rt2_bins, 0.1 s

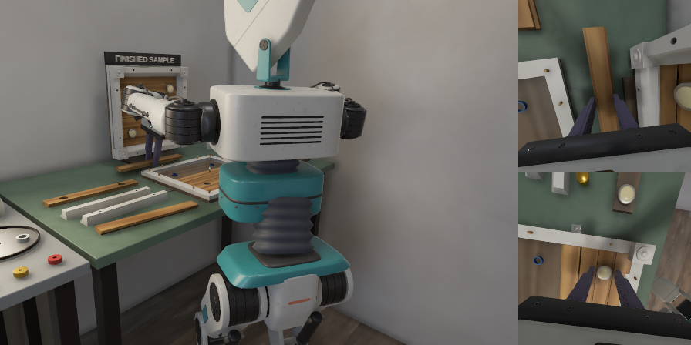R 467 -73 55, 0 0 -100, -86 -51 0, 49. L 677 258 34, 18 10 -98, 84 50 21, 41. Base. Camera -865 412 476, 88 -36 -30, -37 -93 6

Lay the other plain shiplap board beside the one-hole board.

0 133 117 136 128 128 128 144 123 122 139 128 128 128 191 128 128 128
